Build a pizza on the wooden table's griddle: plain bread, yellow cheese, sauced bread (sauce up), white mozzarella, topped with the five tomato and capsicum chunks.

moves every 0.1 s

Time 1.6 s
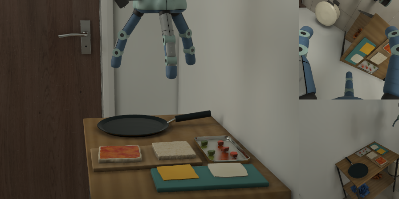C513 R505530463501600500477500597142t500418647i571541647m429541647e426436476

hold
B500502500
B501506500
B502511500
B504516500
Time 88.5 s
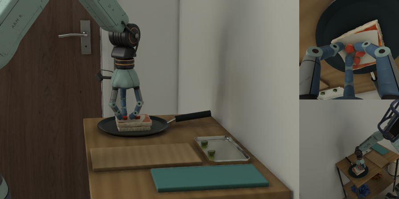C513 R480596618500600500574500567027t500478647i519511647m481511647e438482563

hold
R501498499t500502500i499499500m501500500
R505490497500498500500t500504499i497498499m503498499
R511482493500497500500t500501500i499500500m501500500
R523485485500495500500i499500500
R534493478500492500500
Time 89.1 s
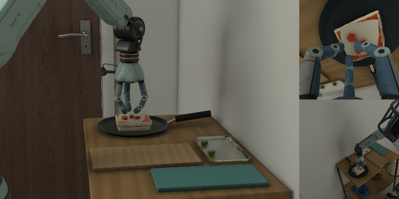C513 R486591614500600500571500570024t500480646i518510646m483510646e439481560

R541498474500491500500
R540500474500491500500
R540500474500490500500
R541500475500490500500
R541501475500491499500
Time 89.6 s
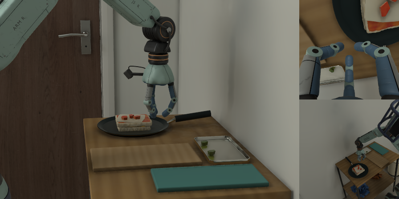C513 R508590600499600501557500582025t500480647i517510646m482511647e448485556

R541501474499491499500
R540501474499490500500
R540502475500490500500
R540505474500491499500
R538506476500492499500
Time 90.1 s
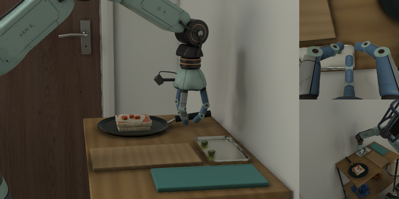C513 R530591586500600500542500591025t500480647i517510646m482511647e459494552

R530506480500493499500
R521505486500495499500
R511502493500497499500
hold
hold
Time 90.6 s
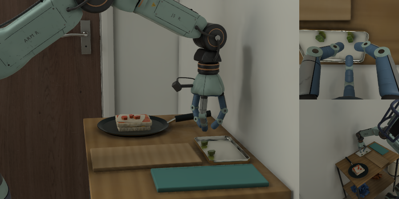C513 R540593580500600500534500594025t500480647i517510646m482511647e465500550

hold
R500509501t500498500i502501500m499500500
R500518501
R500521501t500499500
R500520500
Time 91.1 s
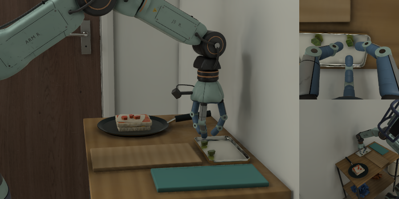C513 R540599580500600500534500594027t500478647i519511646m482511647e466503551

R500517500
R500512500
R500506500
hold
hold
Rt500505500i496497500m504498500
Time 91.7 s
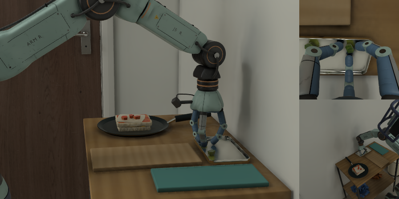C513 R540604580501600500534500594027t500478647i519511646m482511647e468505552

hold
Rt500505500m504498500
Rt500504500i496498500m504498500
Rt500502499i497499499m503498499
Rt500502499i497498499m503498499
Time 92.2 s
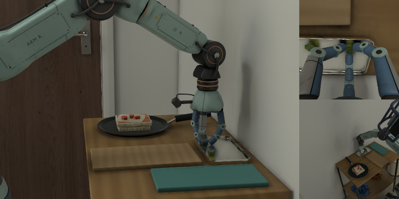C513 R540604580501600500534500594015t500485646i514508647m487508646e468505552

Rt500502499i497498499
Rm502499499
hold
hold
R500491500
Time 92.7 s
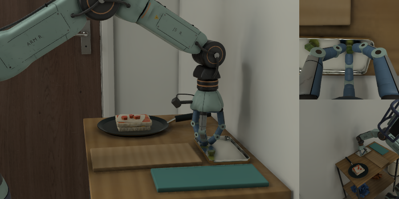C513 R540604580501600500534500594013t500485646i513508646m488507646e468505552

R500481500
R500478500
R500482500
R500489500
hold
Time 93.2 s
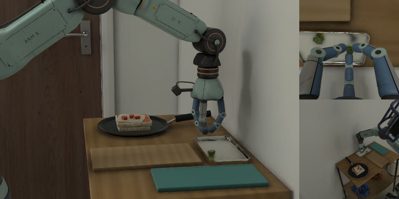C513 R540595580501600500534500594013t500485646i513508646m488507646e465501551

hold
hold
R490496508
R479491517
R470487524
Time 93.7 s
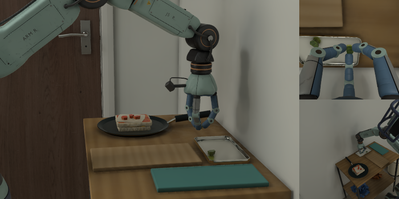C513 R534593585501600500534499594013t500485646i513508646m488507646e462498552

R464486528500499501500
R462488530
R461491531500499500500
R461494531500498500500
R460496531
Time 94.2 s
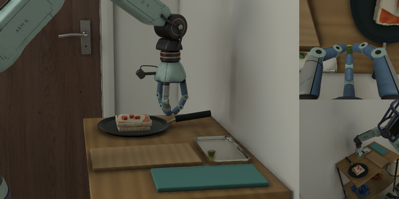C513 R513588602501600500532500595013t500485646i513508646m488507646e450488556

R461498531500499501500
R460499531500498501500
R460500531
R460500531500499500500
R460500531500498501500
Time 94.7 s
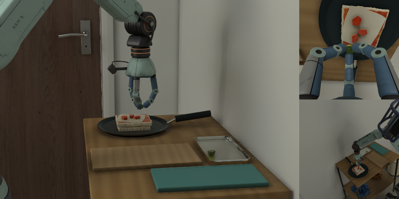C513 R490587619501600500529500596013t500485646i513508646m488507646e441483561

R462502530
R470512523500499500500
R480521516
R490521508
R498515502
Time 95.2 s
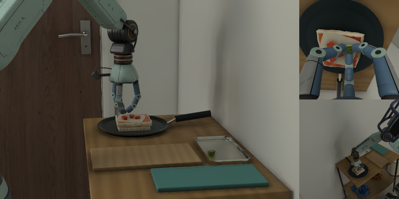C513 R479595628501600499528500596013t500485646i513508646m488507646e438485568

Rt500499500i500500499m499501500
Rt500496500i503502500m496502500
Rt500494501i505503501m494504501
Ri505503501
hold
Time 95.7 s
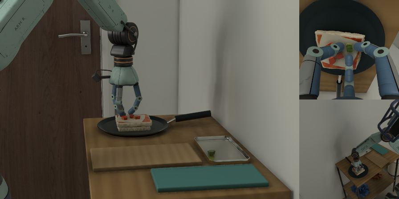C513 R479596628501600500528500596024t500480647i517510647m483510646e439486568

hold
R505489494i501500500
R513479486
R524484475
R532494466500501501500
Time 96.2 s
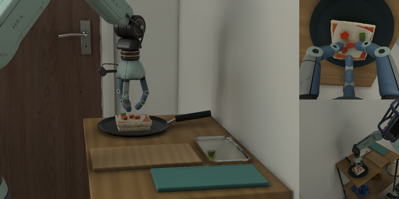C513 R486590620500600500528500596026t500479647i519511647m482511647e439483564

R536499462
R537500462500501500500
R537500461500502499500
R536500461
R536500461
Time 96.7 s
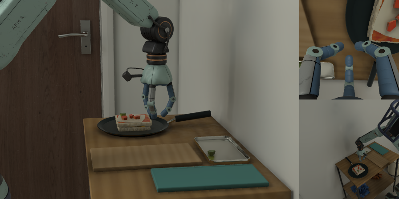C513 R505590601500600500530500595026t500479647i519511647m482511647e446484555

R537501461500501500500
R537501461
R537501461499502500500
R537501461
R536502462500501499500
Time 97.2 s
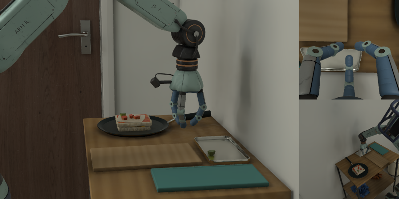C513 R527590577500600500532500595026t500479647i519511647m482511647e455489548

R536503462500501499500
R536505462
R529506469499501500500
R521505478
R510503489
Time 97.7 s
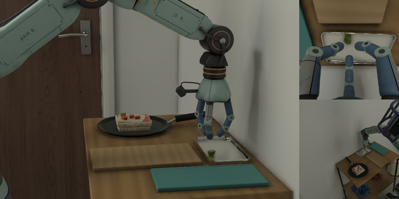C513 R543593561499600500534500594026t500479647i519511647m482511647e465497542

hold
R500500500500500499500
hold
hold
R500509501t500499500m499500500
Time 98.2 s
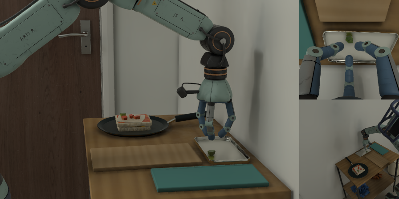C513 R543593560501600500534500594026t500479647i519511647m482511647e465498542

R500518501
R500522501
R501520501
R500516500
R500512500
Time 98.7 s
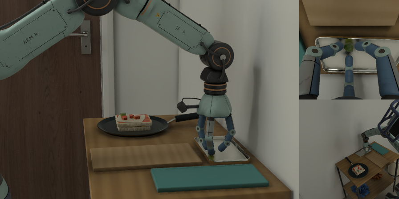C513 R543603561500600500534500594027t500478647i519511647m481511647e468502543

R500506500
R500502500
Rt500506500i495497500m505498500
hold
Rm505497500
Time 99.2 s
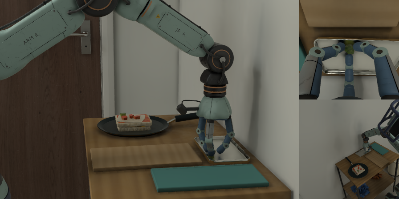C513 R543604561500600500534500594019t500483647i516509647m485509647e468502543

Rt500504498i496498498m503498498
Rt500504498i496497498m503498498
hold
Rm502499500
hold
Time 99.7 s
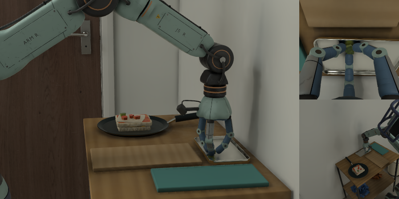C513 R543604561500600500534500594015t500484646i514509646m487508646e468502543

hold
R500491500
R500481500
R500478500i497498499
R500481500
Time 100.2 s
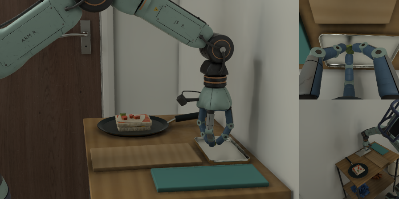C513 R543597561501600500534500594013t500486646i513507646m488507646e467500542

R500489500
Rt500498501i502501501m499500501
Ri502501501
hold
hold
R500501505t500497500i503502500m497502500
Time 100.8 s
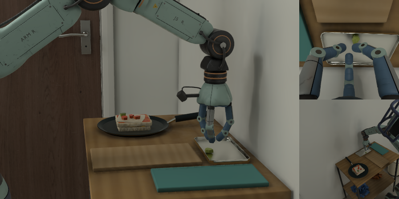C513 R543595561500600500534500594014t500484646i513508646m487507647e466499542

R499502509t500492500i507504500m493504500
R499503510
R499505508
R499512505
R500518502
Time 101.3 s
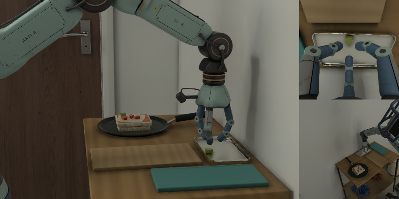C513 R543598565500600500534500594030t500477646i520511646m480511647e467500544

R500518500
R500514500
R500508500
hold
hold
Rt500505500i496498500m505497500
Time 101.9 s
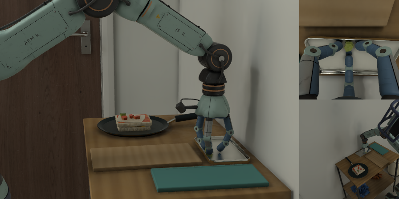C513 R543604565500600500534500594030t500477647i520512647m480511647e468503545

hold
Rt500505500i496497500
Rt500501499i499499499m502499499
Rt500502499i497498498m503498498
Rt500502499i497498499
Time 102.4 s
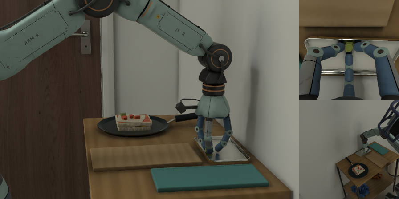C513 R543604565500600500534500594019t500482646i516509646m486508646e468503545

R502500500
R505499500
R505499500t500501500
R501499500t500499500i501500500m498502501
R498499500t500497500i503501500m495503501
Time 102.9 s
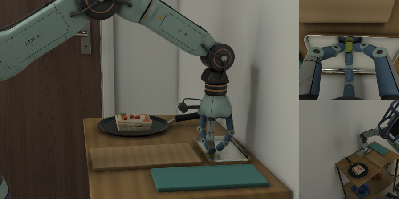C513 R544604565500600500534500594017t500482646i515509646m487507645e469504545

Rt500497500i504502500
R499500500m496502501
R499500500
hold
hold
hold
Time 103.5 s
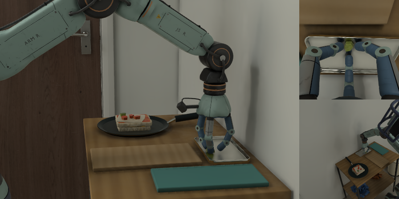C513 R543604565500600500534500594026t500479646i519511646m482510646e469503545

R498500500
R496500499
R497501499
R500502500
hold
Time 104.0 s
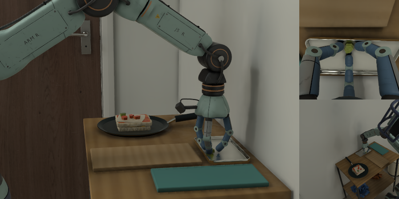C513 R542604565500600500534500594026t500479646i519511646m482510646e468503545

hold
Rt500504500i496498500m504498500
hold
Rt500504500m504498500
Rt500499500i499500500m501500500
Rt500501500i498498499m503499499
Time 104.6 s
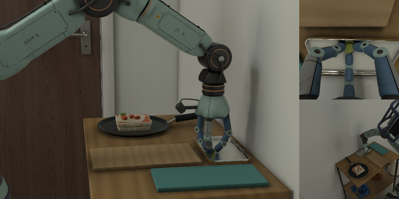C513 R542604565500600500534500594018t500483646i515509646m486508646e468503545

hold
hold
Rt500502499m501499499
Ri498499499
hold
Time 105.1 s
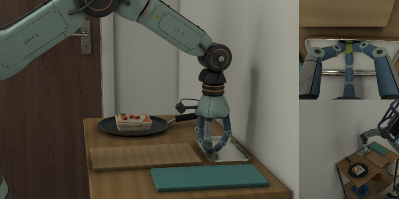C513 R542604565500600500534500594015t500484646i514508646m488508645e468503545

Rt500501500
R500499500
R500491500i499499500
R500482500
R499479500
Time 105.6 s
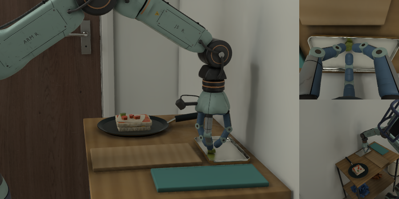C513 R543602565500600500534500594014t500484646i513508645m488507645e467501544

R500481500
R500489500t500499500i502501501m497501501
R500496500t500501500i499500500m500500501
hold
Rm501499500
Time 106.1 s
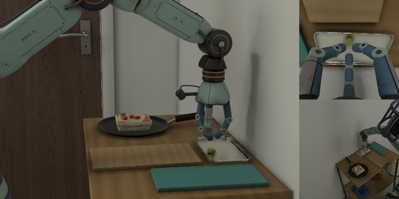C513 R542595565500600500534500594013t500485646i513508646m487507646e466499544

hold
Rt500491503i508504503m492504503
Rt500471507i526514507m474515507
Rt500452505i546526504m463522505
Rt500449499i546527499m456526499
Rt500465496m466520495
